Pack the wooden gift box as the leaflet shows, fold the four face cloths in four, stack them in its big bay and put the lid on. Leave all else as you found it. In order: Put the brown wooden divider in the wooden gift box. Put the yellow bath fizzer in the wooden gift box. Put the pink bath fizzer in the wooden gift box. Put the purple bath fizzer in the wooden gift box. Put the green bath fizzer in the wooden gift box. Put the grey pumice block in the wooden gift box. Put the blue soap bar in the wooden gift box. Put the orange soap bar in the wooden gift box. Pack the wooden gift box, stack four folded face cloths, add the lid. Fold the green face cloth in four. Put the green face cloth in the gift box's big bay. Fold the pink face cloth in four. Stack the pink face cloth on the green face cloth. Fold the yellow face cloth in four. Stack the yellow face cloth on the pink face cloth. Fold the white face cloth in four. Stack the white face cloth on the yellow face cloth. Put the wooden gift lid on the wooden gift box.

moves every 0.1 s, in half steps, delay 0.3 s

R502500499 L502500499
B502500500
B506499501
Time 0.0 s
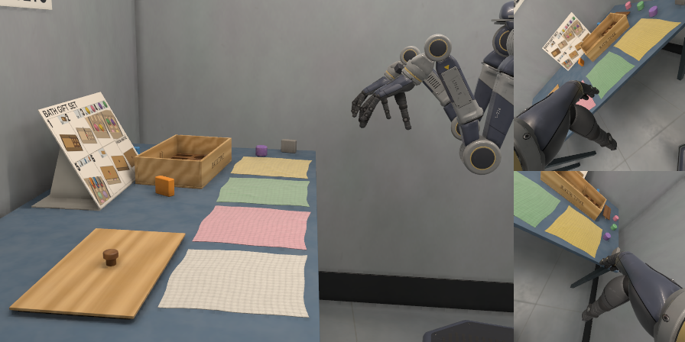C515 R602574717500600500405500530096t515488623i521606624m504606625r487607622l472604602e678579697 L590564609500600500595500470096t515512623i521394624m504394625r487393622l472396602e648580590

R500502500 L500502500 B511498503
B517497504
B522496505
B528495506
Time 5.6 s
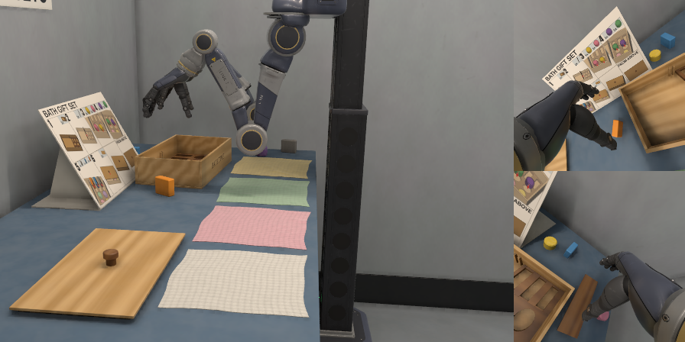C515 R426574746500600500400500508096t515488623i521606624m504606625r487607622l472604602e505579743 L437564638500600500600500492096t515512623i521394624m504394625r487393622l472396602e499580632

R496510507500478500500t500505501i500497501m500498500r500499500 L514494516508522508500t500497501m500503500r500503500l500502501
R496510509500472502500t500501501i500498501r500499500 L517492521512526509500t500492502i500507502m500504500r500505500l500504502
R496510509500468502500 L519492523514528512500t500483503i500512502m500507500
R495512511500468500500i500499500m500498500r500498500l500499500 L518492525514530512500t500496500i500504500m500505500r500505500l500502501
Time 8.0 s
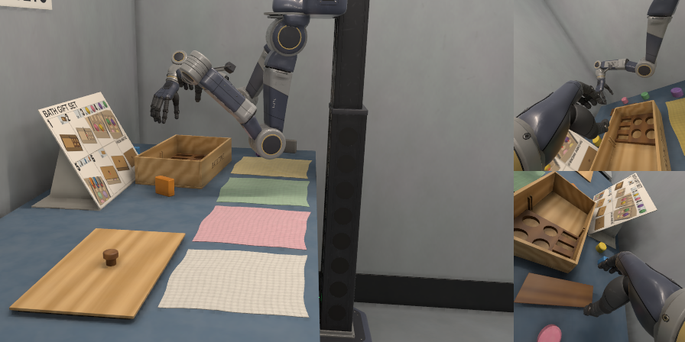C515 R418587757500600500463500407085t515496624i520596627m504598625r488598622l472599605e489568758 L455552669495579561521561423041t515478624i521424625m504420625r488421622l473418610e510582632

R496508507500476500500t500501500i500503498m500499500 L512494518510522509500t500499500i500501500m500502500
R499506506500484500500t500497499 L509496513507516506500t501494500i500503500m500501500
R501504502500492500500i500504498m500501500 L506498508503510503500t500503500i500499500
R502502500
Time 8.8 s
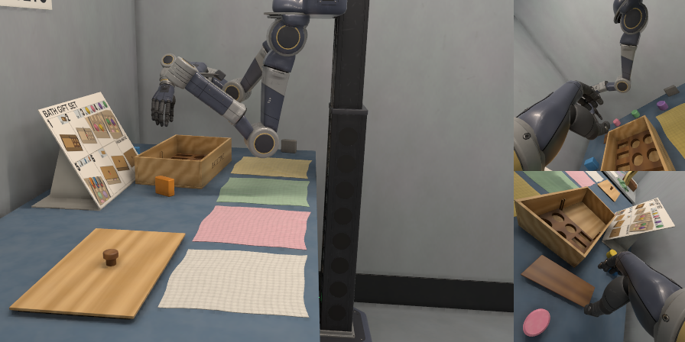C515 R416590760500600499491499400083t515498624i520595627m504596625r488597622l472598606e483561763 L459550676507571570493571429039t515480624i521426625m504425625r488425622l472423609e506582632

Rt500499500i500504498m500501500 L504502499
R502502499i500504498m500501500
hold
Ri500504498
hold
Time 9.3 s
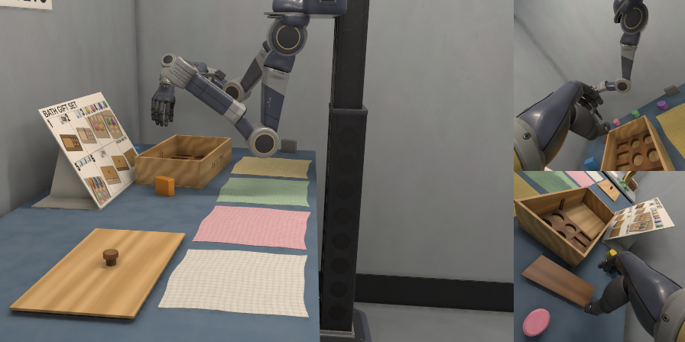C515 R416590760500600500491500400082t515499624i521596627m504596625r488597622l472598606e483561763 L459550676507571570493570429040t515481624i521426625m504425625r488425622l472423609e506582632

Rt500503500i500507498m500499500
R502506499t500510501i500503499m500497500
R500520498t500517501i500499500m500495500
R498536500502500500500t500497500i500502499m500501500l500499500
R498550500
R499558498i501507498m500503500
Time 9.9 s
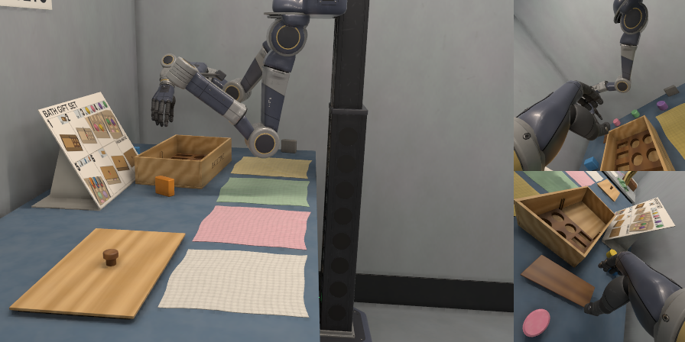C515 R416590759500600500491500400080t515501625i521597627m504595625r488597622l472598606e483561763 L459550675506571570493570429040t515481624i521426625m504425625r488425622l472423609e506582633

R499560498
R499554498
R499542498i500506498
R500526500t500506501m500498500
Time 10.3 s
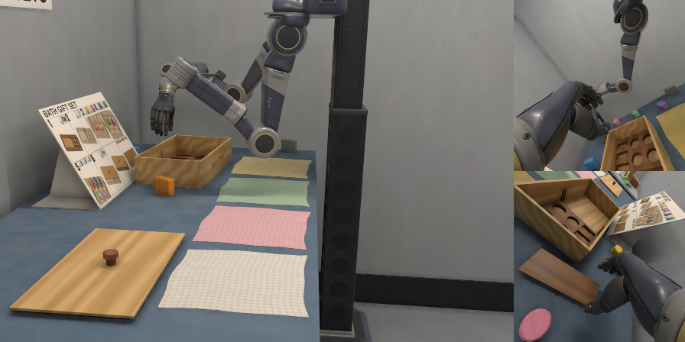C515 R415601759500600500491500400081t515499625i520595627m504596625r488597622l472597606e484562762 L459550675506571570493570429040t515481624i521426625m504425625r488425622l472423609e506582633

R500510500t500515501i500501500m500496500
Rt501523500i500495501m500493500
R502500499t501519499i500494501m500495500
Rt500486499i500504498m500504500
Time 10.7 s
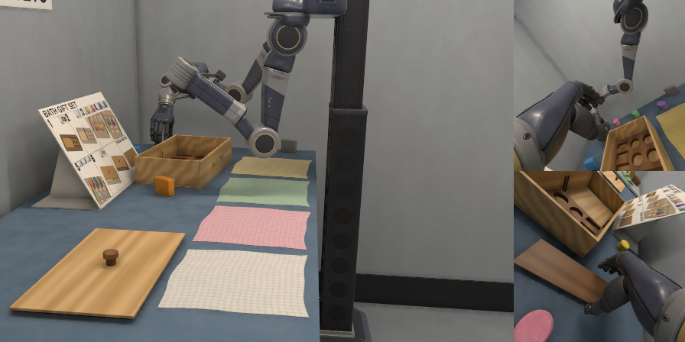C515 R415610759500600500491500400082t515499625i521596627m504596625r488597622l472597606e484563761 L459550675506571570493570429040t515481624i521426625m504425625r488425622l472423609e506582633

Ri500505497
hold
Rt500492499i500501499m500503500r500501500l500501500
Rt500494499i500504500m500505500r500504500l500504499
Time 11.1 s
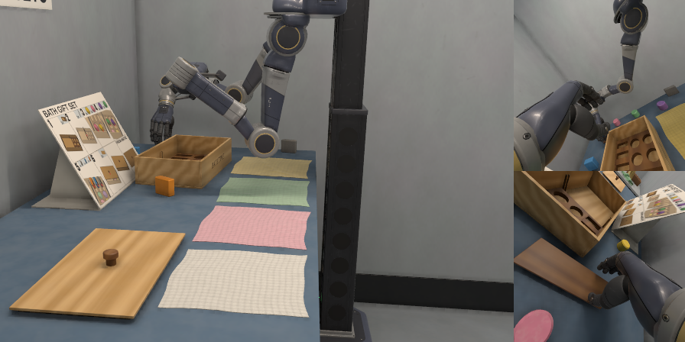C515 R415610759500600500491500400059t516517625i521592628m504591625r488597622l472597606e484563761 L459550675506571570493570429040t515481624i521426625m504425625r488425622l472423609e506582633

hold
hold
hold
hold
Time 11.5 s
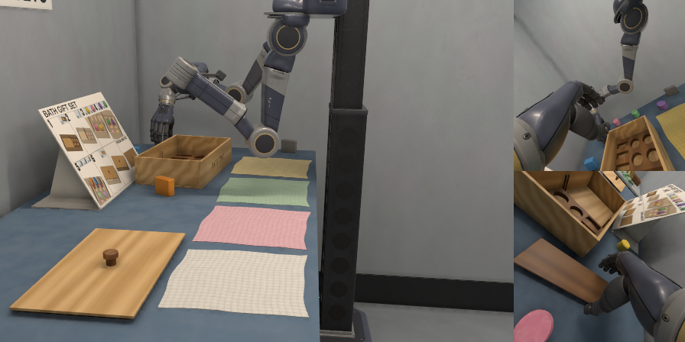C515 R415610759500600500490500400086t515497625i521598625m504597625r488598622l472599605e485563761 L459550675506571570493571429040t515481624i521426625m504425625r488425622l472423609e506582633

R502508500
R502516500
R502526500500502500500
R500532498
R500528498
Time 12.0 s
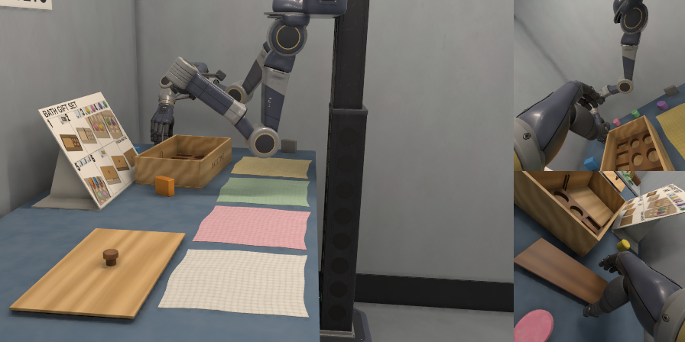C515 R415611759500600500491500400091t515494624i521600625m504600625r488601622l472599605e485563761 L459550675506571570493570429040t515481624i521426625m504425625r488425622l472423609e506582633

R502518500
R502510500
hold
hold
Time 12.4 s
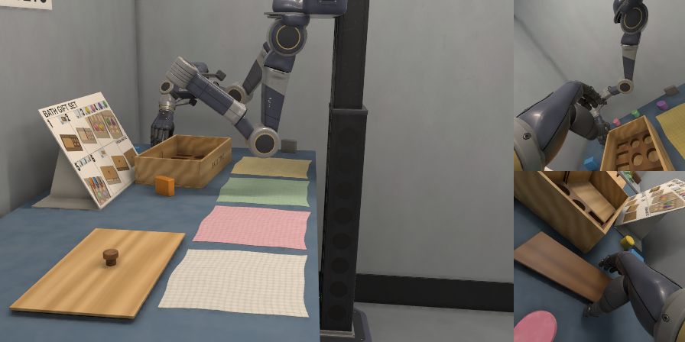C515 R415617759500600500490500401091t515494624i521600625m504600625r488601622l472599605e485563761 L459550675506571570493570429040t515481624i521426625m504425625r488425622l472423609e506582633

hold
Rt500506500i500495500m500495500r500495500l500495502
hold
Rt500506500i500495500m500495500r500495500l500495502
Rt500506500i500495500m500495500r500495500l500494501
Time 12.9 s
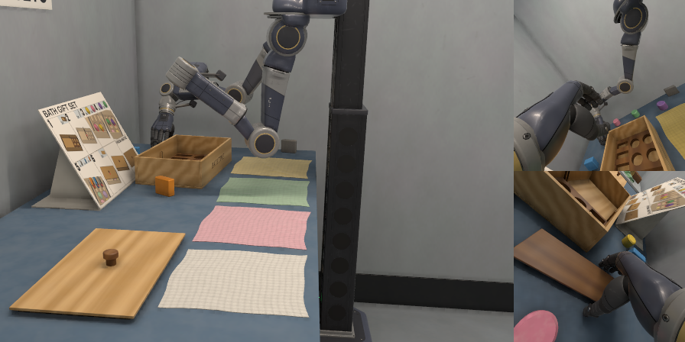C515 R415618759500600500490500401091t515494624i521600625m504600625r488601622l472599605e485563761 L459550675506571570493570429040t515481624i521426625m504425625r488425622l472423609e506582633

Rt500506500i500495500m500495500r500495500l499495501
Rt500506500i500495500m500495500r500495500l499497500
Rt500506500i500495500m500495500r500495500l499501499
Rt500505500i500495500m500495500r500495500l499503498
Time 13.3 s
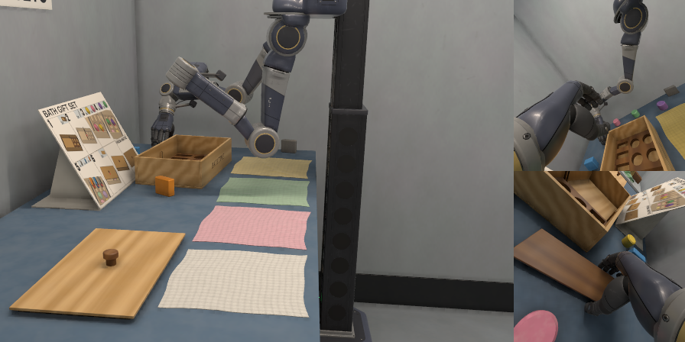C515 R415618759500600500490500401078t515501624i521594625m504594625r488594622l473589609e485563761 L459550675506571570493570429040t515481624i521426625m504425625r488425622l472423609e506582633

Rt500501500i501500500m500495500r500495500l499503498
Rt500505500i500498500m500499500r500499500l499503498
Rt500515500i500494500m500499500r500499500l499503498
Rt500524498i500489500m500497499r500498500l499503498
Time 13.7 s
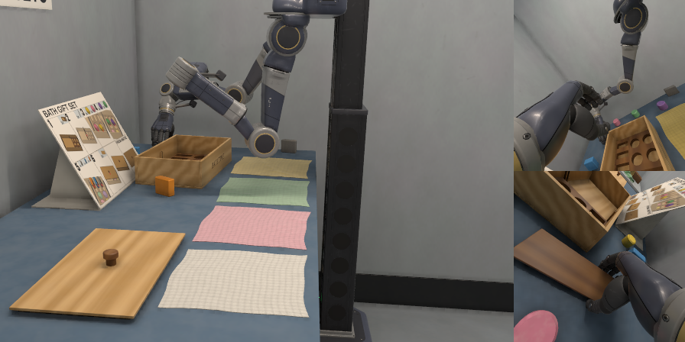C515 R415618759500600500490500401067t515506624i521588625m504588625r488589622l473582611e485563761 L459550675506571570493570429040t515481624i521426625m504425625r488425622l472423609e506582633

Rt500524498i500489500m500495499l499503498
Rt500523497i500487499m500493499l499502498
Rr500496500
Rl500500498
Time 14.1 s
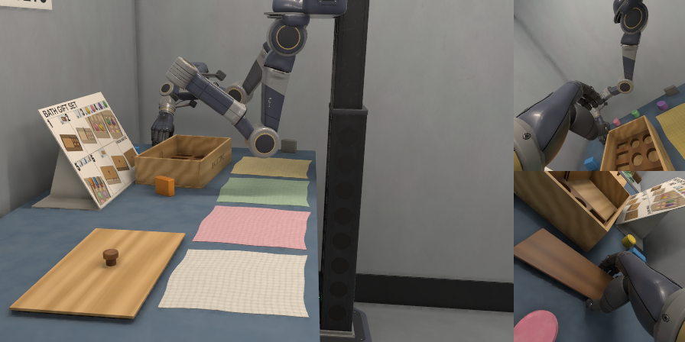C515 R415618759500600500490500401065t516508624i521588625m504588625r488588621l473582611e485563761 L459550675506571570493570429040t515481624i521426625m504425625r488425622l472423609e506582633

Ri499487500l500501499
R502498499
R502494499
R502486500
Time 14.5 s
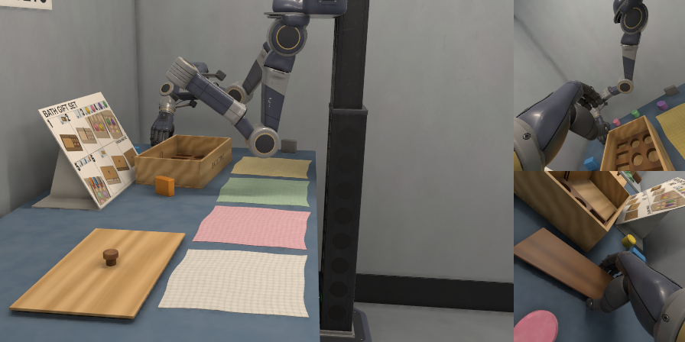C515 R415618759500600500490500401063t516509624i521587625m504587625r488588621l472583609e485563761 L459550675506571570493570429040t515481624i521426625m504425625r488425622l472423609e506582633

R502480500498500500500
R502470500
R502456500
R502446500
